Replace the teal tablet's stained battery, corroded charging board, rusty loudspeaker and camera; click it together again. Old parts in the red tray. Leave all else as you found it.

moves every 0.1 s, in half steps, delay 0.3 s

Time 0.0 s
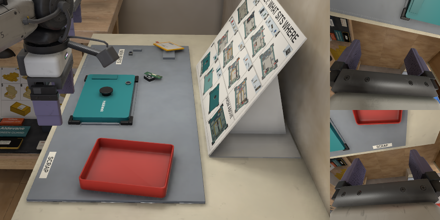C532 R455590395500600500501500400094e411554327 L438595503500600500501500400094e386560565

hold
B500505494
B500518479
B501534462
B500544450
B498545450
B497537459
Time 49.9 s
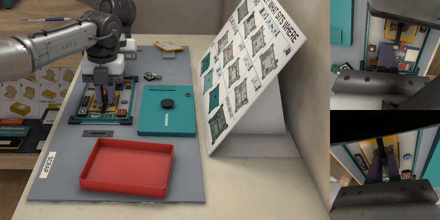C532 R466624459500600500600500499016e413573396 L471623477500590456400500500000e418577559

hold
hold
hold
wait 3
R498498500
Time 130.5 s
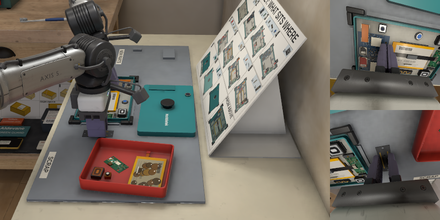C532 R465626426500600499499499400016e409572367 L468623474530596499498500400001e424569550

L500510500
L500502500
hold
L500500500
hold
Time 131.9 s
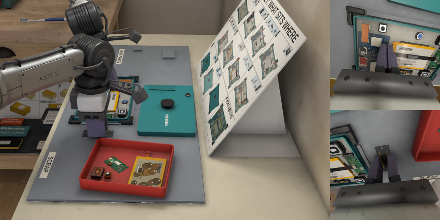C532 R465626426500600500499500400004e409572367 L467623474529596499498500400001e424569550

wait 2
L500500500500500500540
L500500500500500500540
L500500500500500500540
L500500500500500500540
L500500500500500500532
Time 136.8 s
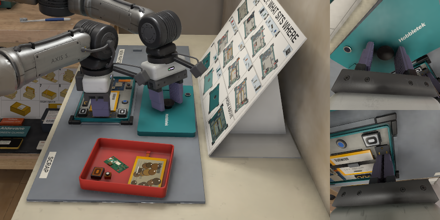C532 R465624441500600500500500400003e412572380 L503623451510599488423500436046e432572504

R500500500500500500500
L500500500500500500460
L500500500500500500465
R500496500
R500490500
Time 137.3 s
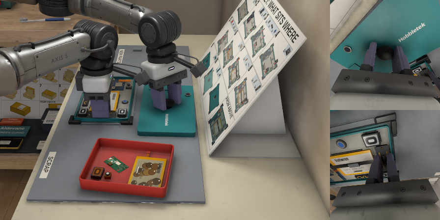C532 R465624441500600500500500400012e412572379 L503623451510599488423500436033e432572504

R502484500
R500482498500498500500
R500478494500494500500
R500476484500488500500
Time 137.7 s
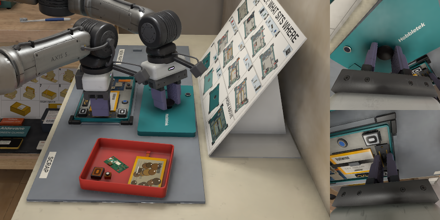C532 R465621441500600500500500400012e412571379 L503623451510599488423500436032e432572504

R498476468500476502500
R496478451500464502500
R497480439500454500500
R496482435500452500500e485484445 Le500500500
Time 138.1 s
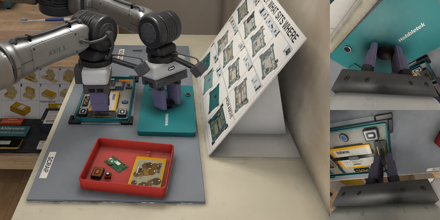C532 R465617438500600500509500400012e412568376 L503623451510599488423500436032e432572504

R495486445500458500500
R498492460500470500500
R499496479500484500500
hold
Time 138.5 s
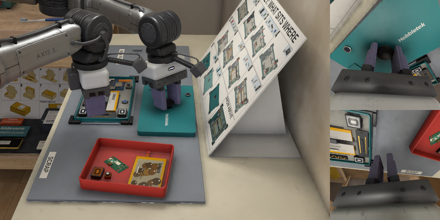C532 R464613424500600500544500410012e409566365 L503623450510599488423500436032e432572504

hold
R500500500500500502500
hold
hold
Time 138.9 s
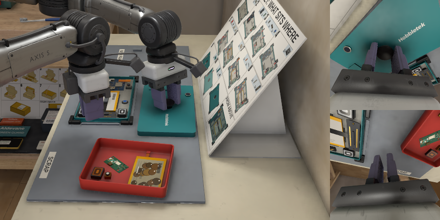C532 R464612423500600500548500412012e408566363 L503623451510599488423500436032e432572504

L500496500
L500492500
L500484500
L500480500
L493478502
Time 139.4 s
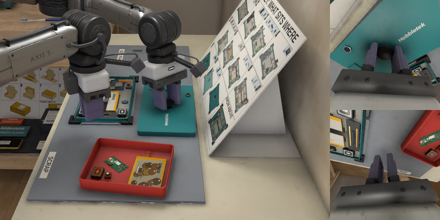C532 R464612423500600500548500412012e408566363 L503622451510599488423500436032e432571504

L484478506e503482530
L466480512e500480558
L446484519
L423492528500498500500
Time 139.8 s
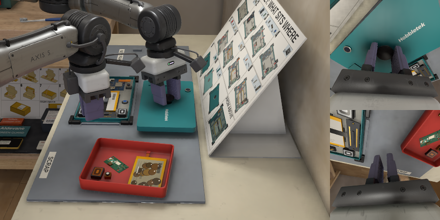C532 R464612422500600500548500412012e408566363 L502618451511599488423500436032e433569507

L409496533
L403502533500498502500
L406504530e483494578
L417510527499498504500
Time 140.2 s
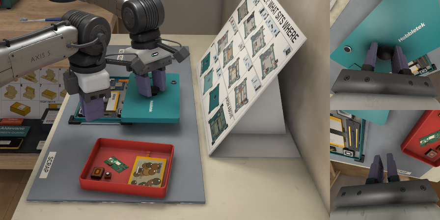C532 R464612423500600500548500412012e408566363 L490615455512599488424501435032e431567526

L432512524
L451512516
L468510511
L484506504
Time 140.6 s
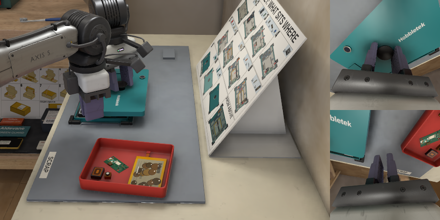C532 R464612423500600500548500412012e408566363 L471617462511599488425500434032e428567541

L496502501
hold
hold
hold
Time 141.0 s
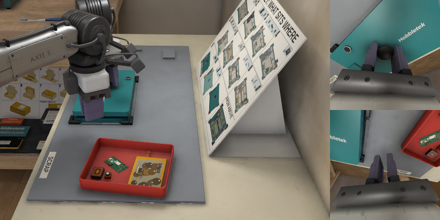C532 R464613423500600500548500412012e408566363 L465619464510599488425500434032e427567544

L500504498500500498500
L502508499
L502512499
L500510498
L500508500
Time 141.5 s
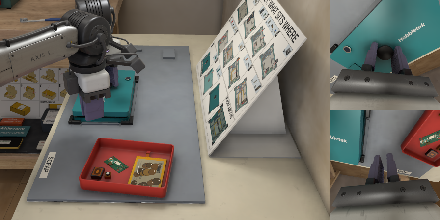C532 R464612423500600500548500412012e408566363 L465619464511599488425500434032e427568544

L500508500
hold
hold
hold
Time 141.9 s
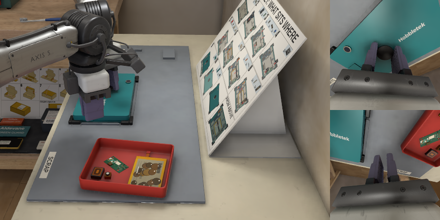C532 R464612423500600500548500412012e408566363 L465621463511599488425500434032e427569543

hold
L500506500
L500512500
L500516500
L500522500
L500526500
L500530502
L500530500
L500528500
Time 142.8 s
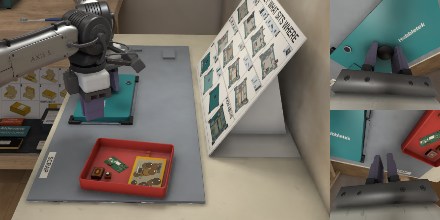C532 R464612423500600500548500412012e408566363 L465622463511599487424500434032e427569543

L500522500
L500514500
L500508500
L500502500
L500500500
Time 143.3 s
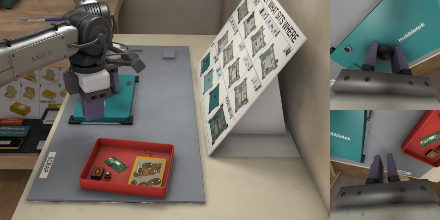C532 R464613423500600500548500412012e408566363 L465622463511599487424500434032e427570544

hold
hold
R500500500500500500528 L500500500500500500528
hold
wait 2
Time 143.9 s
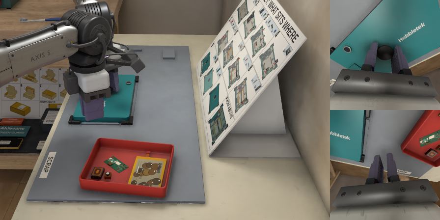C532 R464612423500600500548500412012e408566363 L465622463511599488424500434032e427570543

hold
hold
hold
hold
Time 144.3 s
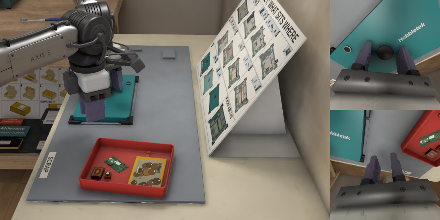C532 R464612423500600500548500412034e408566363 L465622463511599488424500434060e427570543

L500496500
R501498496 L500492500
R500488485 L500486500e500488500
R497478470 L500482500e500486502
R495466455 L500480506500496500500e499486506
